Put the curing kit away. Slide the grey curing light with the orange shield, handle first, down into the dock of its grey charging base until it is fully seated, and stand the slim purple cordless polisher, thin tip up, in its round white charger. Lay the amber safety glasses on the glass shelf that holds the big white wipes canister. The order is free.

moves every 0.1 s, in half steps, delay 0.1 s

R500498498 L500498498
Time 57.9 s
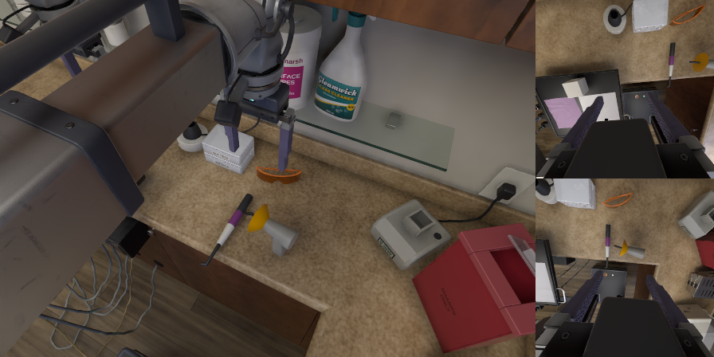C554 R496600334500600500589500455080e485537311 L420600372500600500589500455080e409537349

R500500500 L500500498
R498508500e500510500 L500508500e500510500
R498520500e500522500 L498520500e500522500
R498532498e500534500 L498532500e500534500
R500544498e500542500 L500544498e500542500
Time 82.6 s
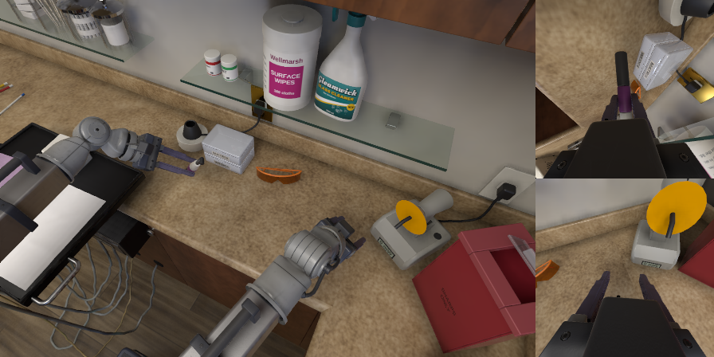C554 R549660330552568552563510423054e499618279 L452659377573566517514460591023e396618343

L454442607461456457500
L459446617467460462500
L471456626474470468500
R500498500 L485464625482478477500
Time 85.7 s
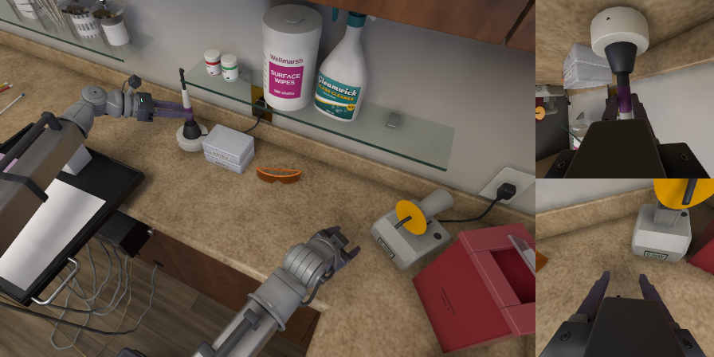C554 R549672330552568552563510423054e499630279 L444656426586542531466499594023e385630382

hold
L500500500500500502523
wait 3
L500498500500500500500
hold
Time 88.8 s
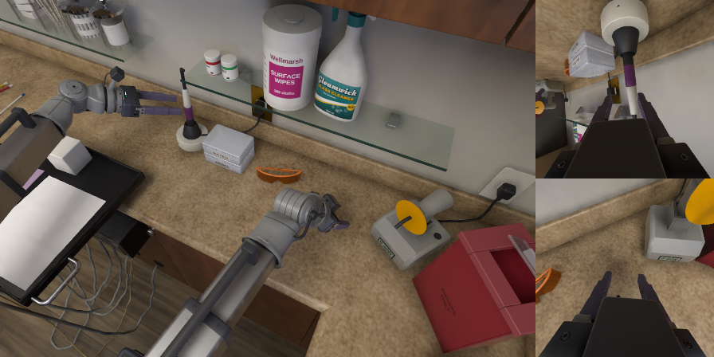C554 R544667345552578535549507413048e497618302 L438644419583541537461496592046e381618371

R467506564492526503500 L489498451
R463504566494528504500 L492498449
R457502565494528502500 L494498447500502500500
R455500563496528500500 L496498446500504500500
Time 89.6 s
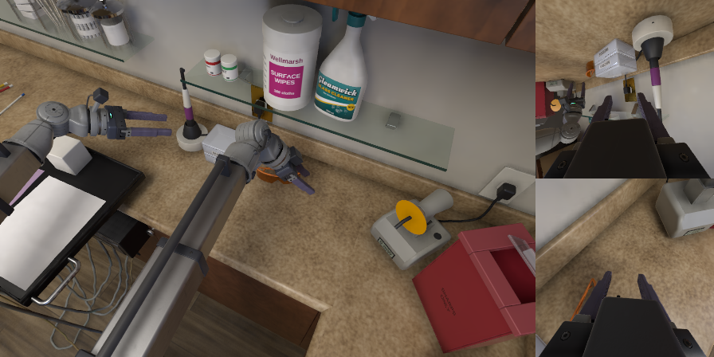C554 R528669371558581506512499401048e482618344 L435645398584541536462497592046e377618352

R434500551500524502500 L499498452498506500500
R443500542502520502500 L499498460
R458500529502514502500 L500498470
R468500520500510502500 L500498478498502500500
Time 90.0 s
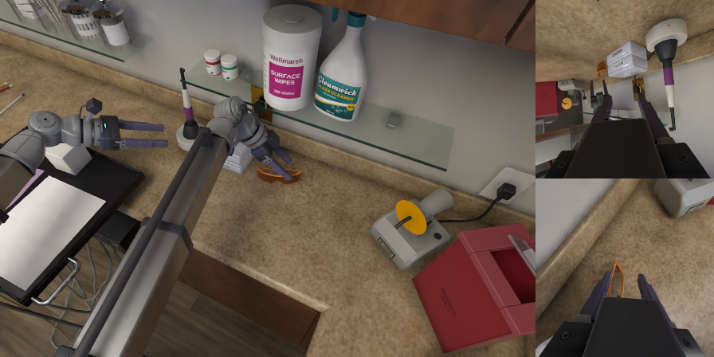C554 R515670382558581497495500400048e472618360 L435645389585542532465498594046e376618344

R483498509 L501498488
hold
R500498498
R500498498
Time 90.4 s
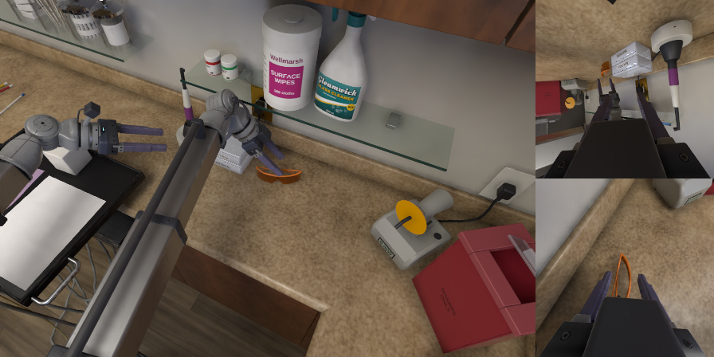C554 R511670385557582494490500400048e469618364 L435645386585542531466499594046e376618342

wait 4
R502496496
hold
hold
hold
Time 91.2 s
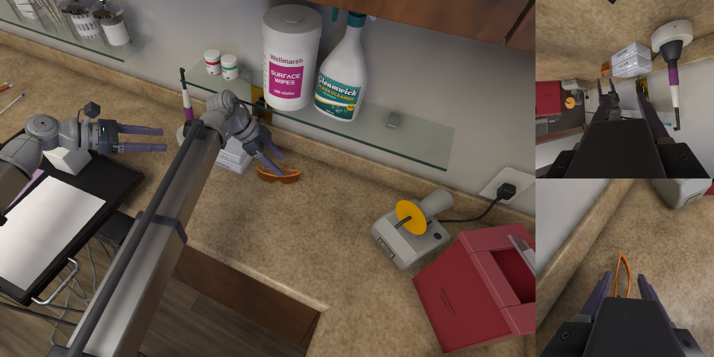C554 R511670385557582494490500400048e469618364 L435645386585542531466499594046e376618342

R500498502502502500500
hold
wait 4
R500502500 L500502498
R500516500e502518502 L500514498e500518500
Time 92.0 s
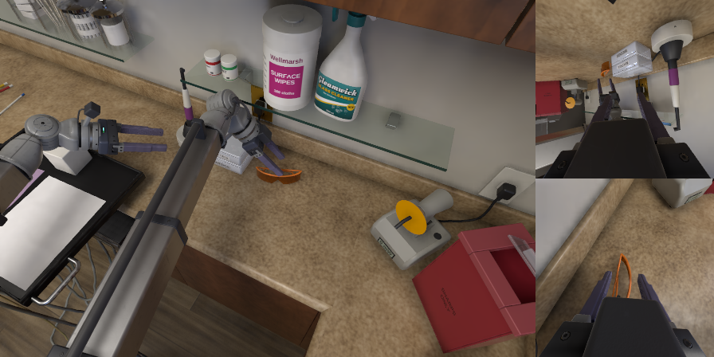C554 R511670385557582494489501401048e469618364 L435645386585542531466499594046e376618342

R500534498e502534502 L500532498e500534500
R500546498e504546500 L500546498e500546500
R500550498e502550502 L500550500e500550500
R500540500e502544502 L500540500e500544500
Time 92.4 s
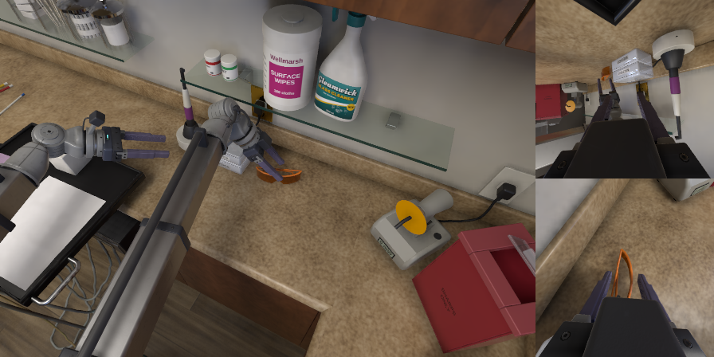C554 R511677385557582494489501401048e469624364 L435652386585542531466499594046e376624342

R500526498e502528502 L500524498e500528500
R500508498
R500498498
hold
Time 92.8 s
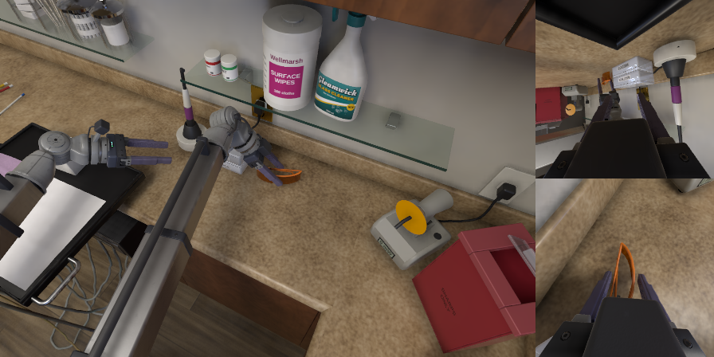C554 R511682385557582494489501401048e469631364 L435657386585542531466499594046e376631342

hold
hold
R500498500500500500494
hold
R500498498
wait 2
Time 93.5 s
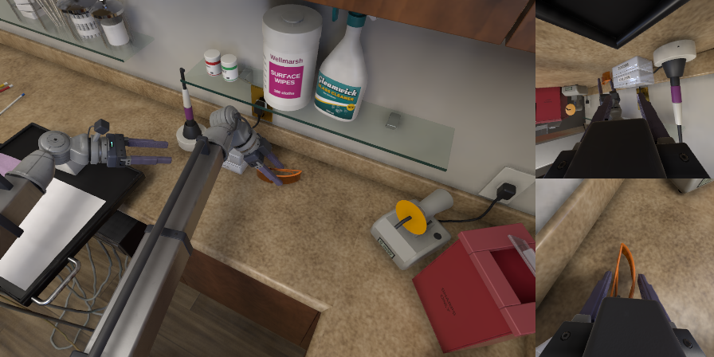C554 R511682385557582494489500401048e469630364 L435657386585542531466499594046e376630342

hold
R500498500500500500494
R500498500500500500494
R500498498500500500494
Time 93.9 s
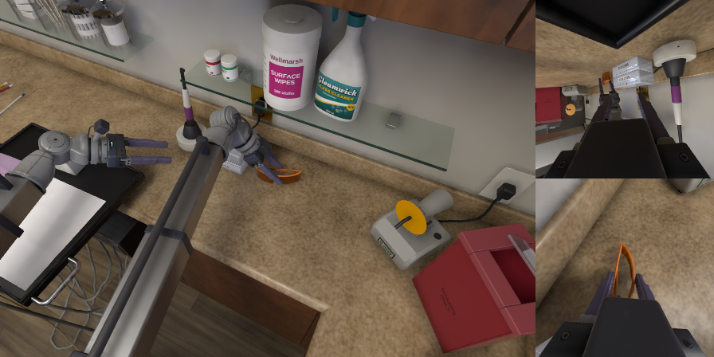C554 R511682385557582494489500401039e469630364 L435657386585542531466499594046e376630342

R500498498500500500494
R500498498500500500494
hold
R500498498500500500494
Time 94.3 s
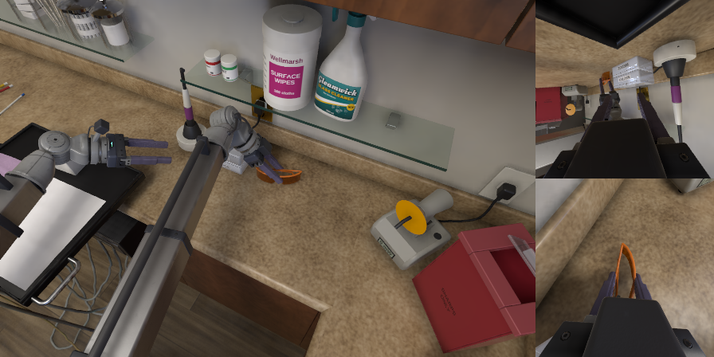C554 R511682385557582494489500401032e469630364 L435657386585542531466499594046e376630342

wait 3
R500492500 L500492500
R500478500e500482502 L500480500e500482500
R500462498e500466502 L498462498e500466500
R500452498e500456500 L498450498e498456498
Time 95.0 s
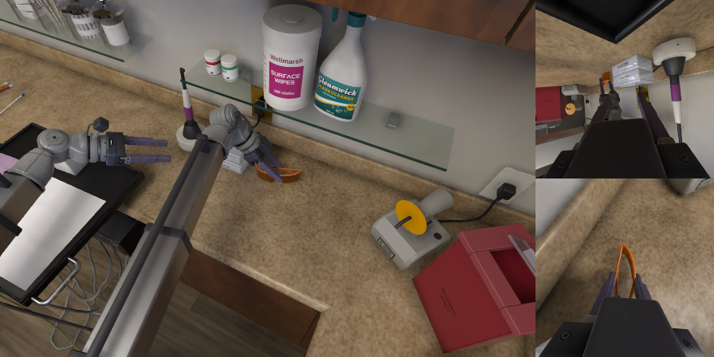C554 R511680385557582494489500401031e469629365 L435655386585542531466499594046e376629342

R500452498e500454500 L500452498e500454500
R500464500e500466502 L500464498e500466500
hold
hold
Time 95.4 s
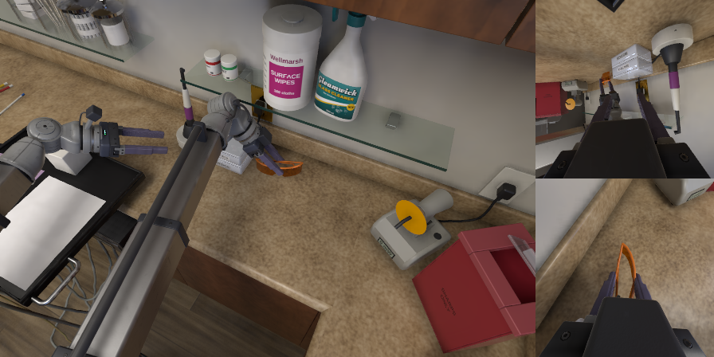C554 R511672385557582494489500401031e469621364 L435647386585542531466499594046e376621342

hold
R500498498
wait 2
R509498487
R520498469
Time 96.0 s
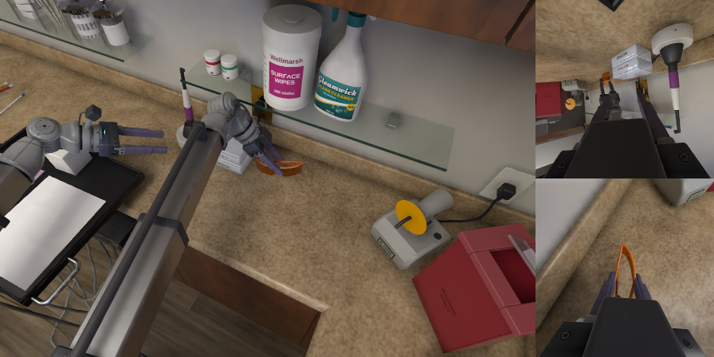C554 R511672385557582494489500401031e470620364 L435647386585542531466499594046e376620342

R534498448500498502500
R543500433500494502500
R550500419500494502500
R552500412500494502500
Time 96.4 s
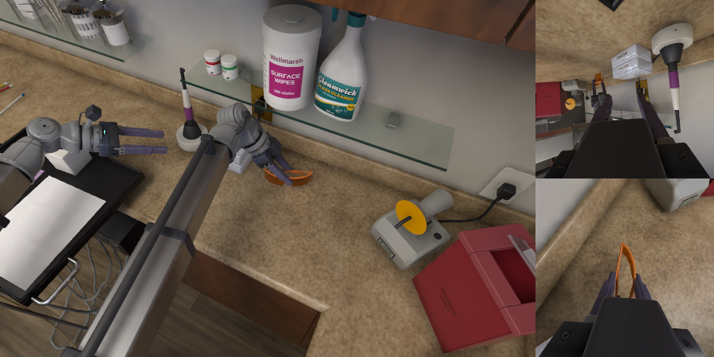C554 R519672372556583495492500400031e477620351 L435647386585542531466499594046e376620342

R551498407500494500500
R549498407500494500500
R540498415500496500500
R533498426500496500500
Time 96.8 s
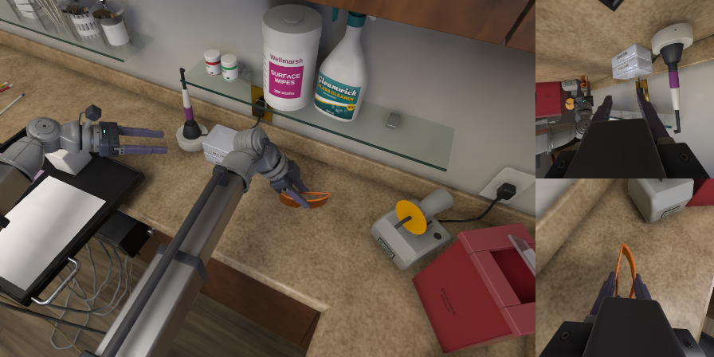C554 R528672357556583498496500400031e483620337 L435647386585542531466499594046e376620342

R524498444
R515498461500498500500
R510498477
hold
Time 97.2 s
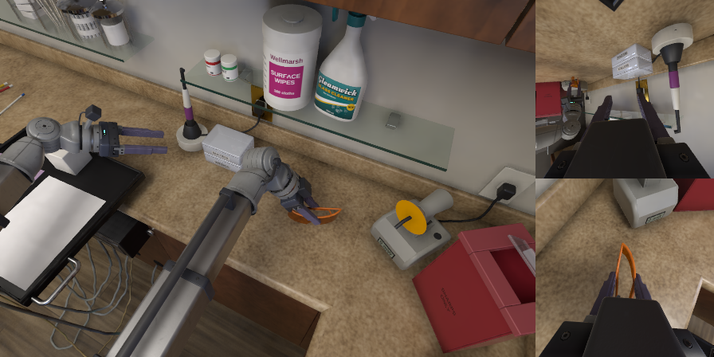C554 R533673346556583499498500400031e487620325 L435647386585542531466499594046e376620342

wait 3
R500498498
hold
R498498500
R498498500
hold
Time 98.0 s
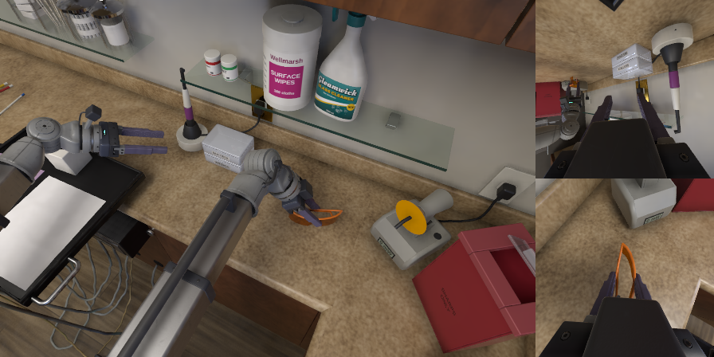C554 R533672346556583499498500400031e487620324 L435647386585542531466499594046e376620342

hold
L500496500
R500492498e500494500 L500492500e500494500
R500482500e500484500 L500482500e500484500
R500470500e500472500 L500470498e500472500
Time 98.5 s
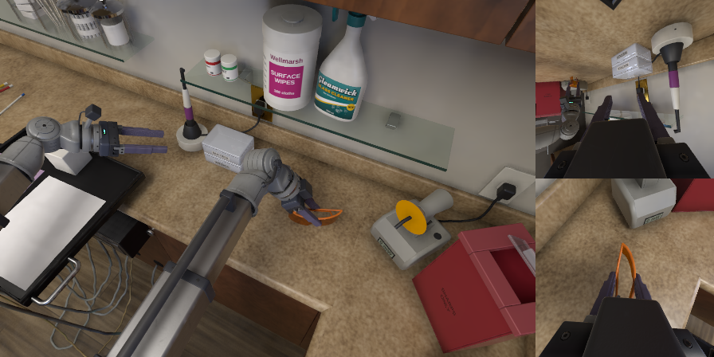C554 R533671346556583499497500400031e487619324 L435646386585542531466499594046e376619342

R500460500e500462500 L500460498e500462500
R500450498e498456500 L500450498e500456498
R500442498e494452500 L500442498e498452500
R498438498e492452499 L500436498e496452498
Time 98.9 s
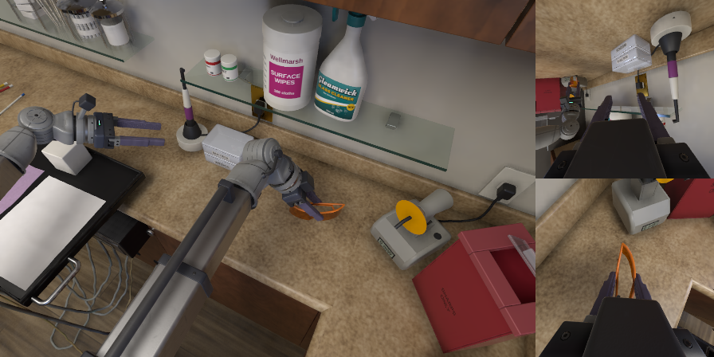C554 R533664346556583499497500400031e487613324 L435638386585542531466499594046e376613342

R498440500e494452500 L498440500e498452500
R500440500e496452500 L498442500e498452500
R500442500e500452500 L500446500e500452500
R500444498e500452500 L500446498e500452500
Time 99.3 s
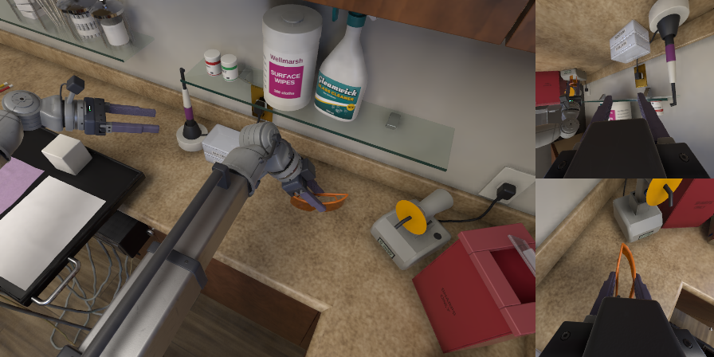C554 R533653346557582499497500400031e486603324 L435627386586540531466499594046e376603342

R500442498e498452500 L500444498e500452498
R500440498e498452500 L500442498e500452498
R500442498e498452500 L500444498e500452500
R500442500e500452500 L500444498e500452500
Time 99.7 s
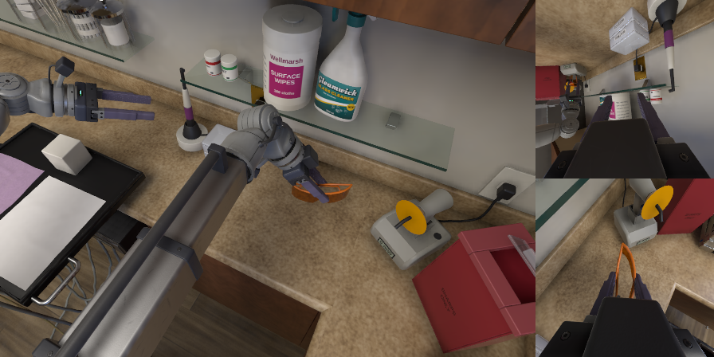C554 R533643346557582499497500400031e486593324 L435617386586540531466499594046e376593342

R500444500e500452500 L500446498e500452500
R500440498e498452500 L500442500e500452500
R500442498e498452500 L500444500e500452500
R500442498e498452500 L500444500e500452500
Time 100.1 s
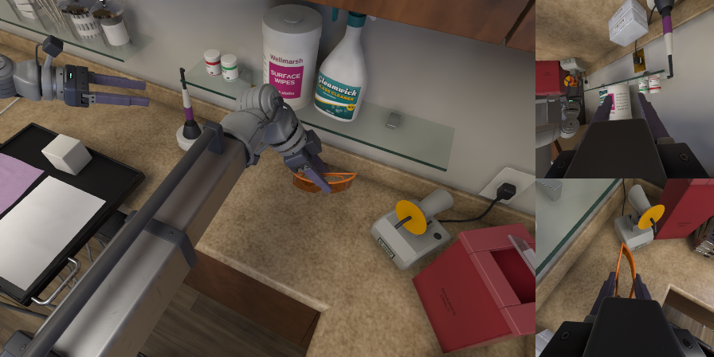C554 R533632346557582499497500400031e486581324 L435606386586540531466499594046e376581342

R500444500e500452500 L500446498e500452500
R500444498e498452500 L500446498e500452500
R498442498e498452500 L500444498e498452500
R498444498e498452500 L498446498e500452500
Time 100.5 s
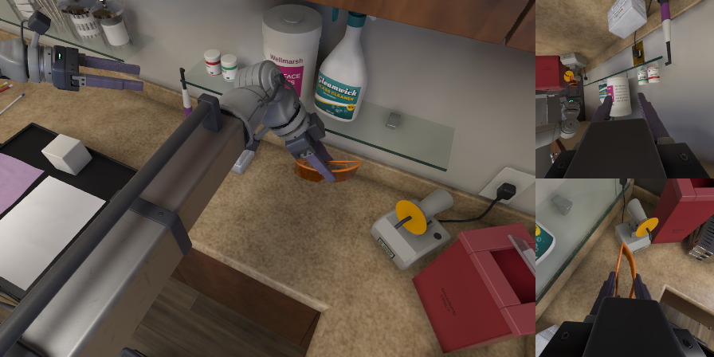C554 R533623346557582499497500400031e486573324 L435597386586540531466499594046e376573342

R500446500e502452500 L498448498e500452500
R500454500e506452500 L500456500e502452502
R500464500e506462500 L500466500e502462502
R500478498e502478500 L500478498e502478500
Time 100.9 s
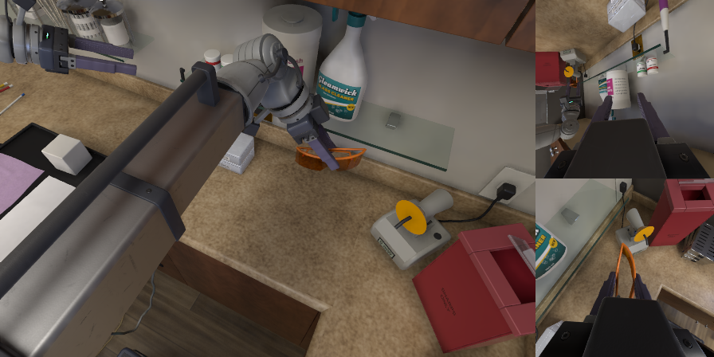C554 R533614346556583499498500400031e487563324 L435588386585542531466499594046e376563342

hold
hold
R504498500 L500498500
R521498510500498500500
R545498521
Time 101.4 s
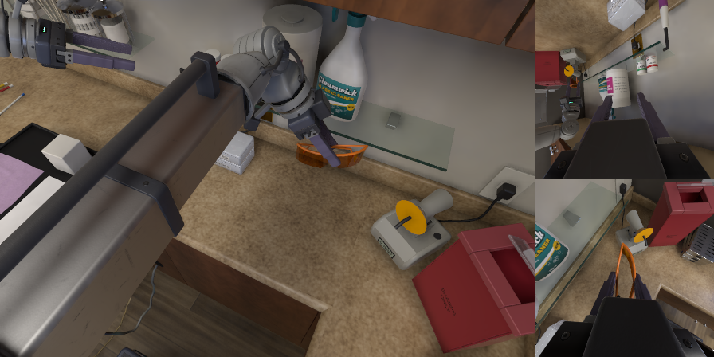C554 R533613346556583499497500400031e487560324 L435587386585542531466499594046e376560342

R572498533500496500500
R593498539500496500500
R607496542500494500500
R613496540500494498500
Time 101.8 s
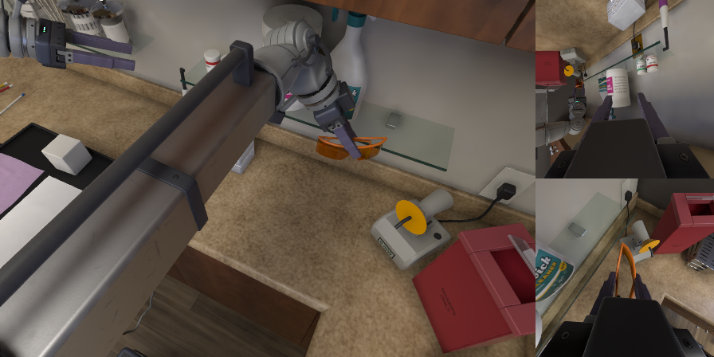C554 R546613352556583500500500400031e499560330 L435587386585542531466499594046e376560342

R616494536502494498500
R616494532502494498500
R604494526
R587494518500496498500
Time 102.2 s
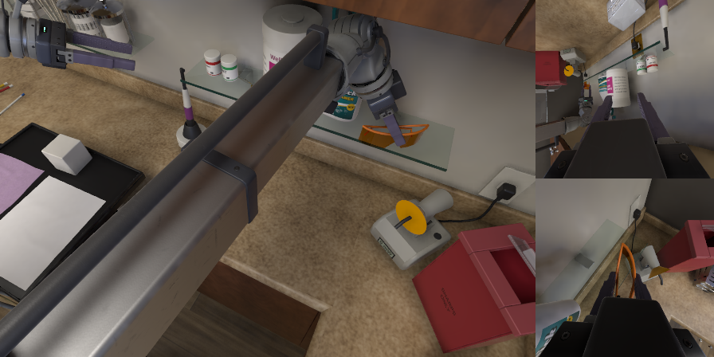C554 R569612360556583502504500400031e520560337 L435587386585542531466499594046e376560342

R563494511
R544494505500498498500
R522494504
hold
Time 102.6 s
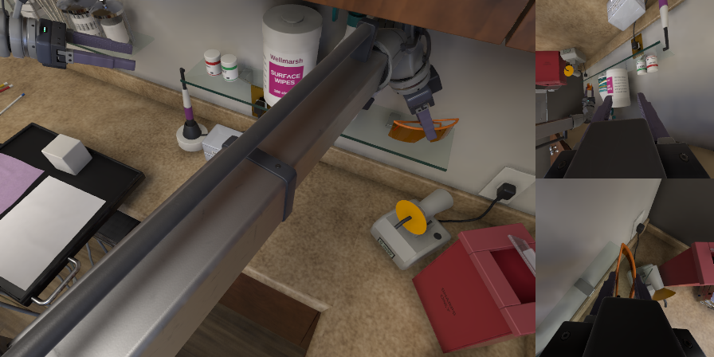C554 R584612363557582503506500400031e533560340 L435587386585542531466499594046e376560342

hold
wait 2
R498498498
R498508498e500510500 L498506498e500510500
R500520498e500522500 L498520498e500522500
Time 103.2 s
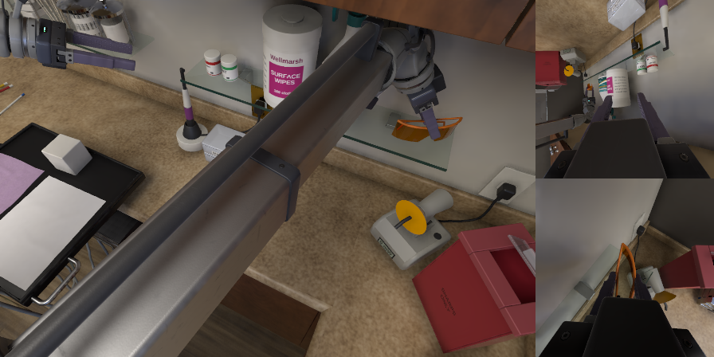C554 R584612363557582503506500400031e533560340 L435587386585542531466499594046e376560342

R500530498e500534500 L500532498e500534500
R500528500e500530500 L500528500e500530500
Re500518500 L500514500
L498502498
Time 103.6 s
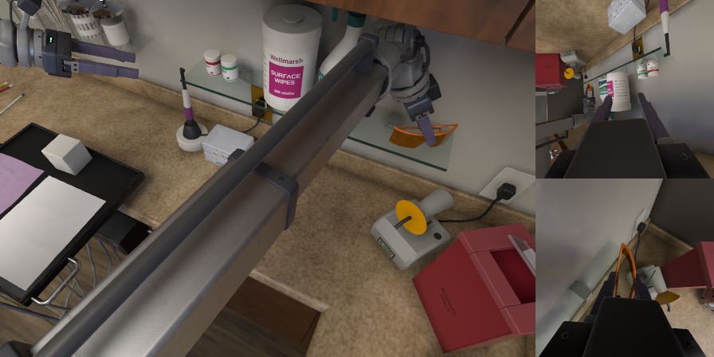C554 R584618363557582503506500400031e534566340 L435593386585542531466499594046e376566342

hold
hold
hold
R498498498500500500513
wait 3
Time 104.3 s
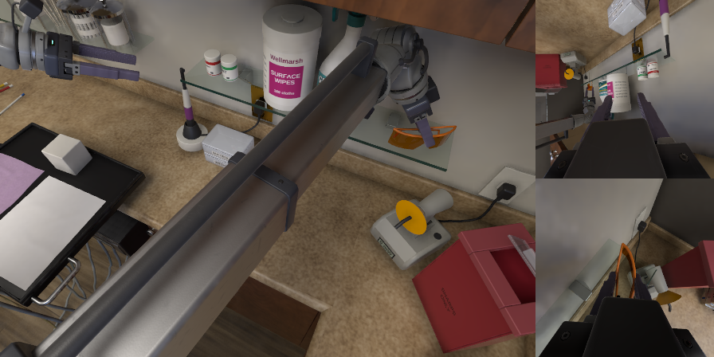C554 R584618363557582503506500400031e534566340 L435593386585542531466499594046e376566342

hold
hold
hold
hold
R500494498 L500492500
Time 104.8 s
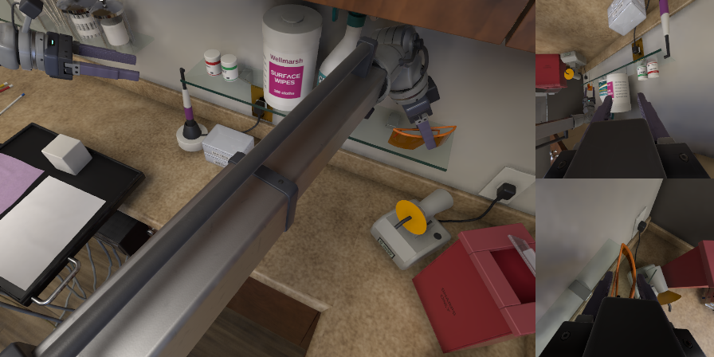C554 R584618363557582503506500400044e533566340 L435593386585542531466499594046e376566342

R500482498e500484500 L500480500e500484500
R500468498e500470500 L498468498e500470500
R498462498e500466500 L498464498e500466500
R498472498e500474500 L498472498e500474500
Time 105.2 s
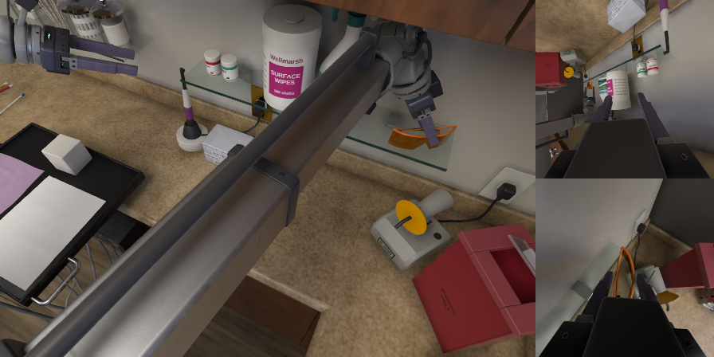C554 R584614363557582503506500400044e534563340 L435589386585542531466499594046e376563342

hold
hold
hold
R491492489502498494500
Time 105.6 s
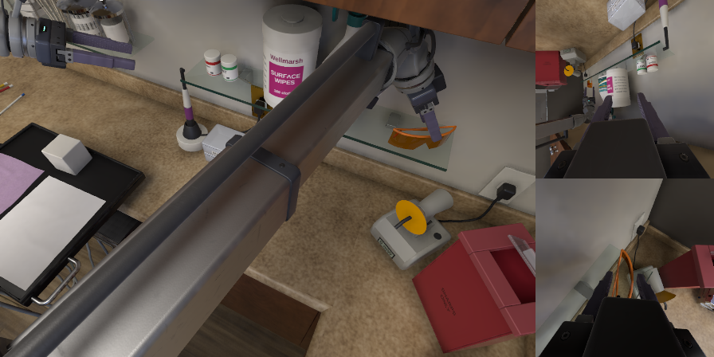C554 R584612363557582503506500400044e534560340 L435587386585542531466499594046e376560342

R479484478507496490500
R463478461509494487500
R452478446507494486500
R437488423
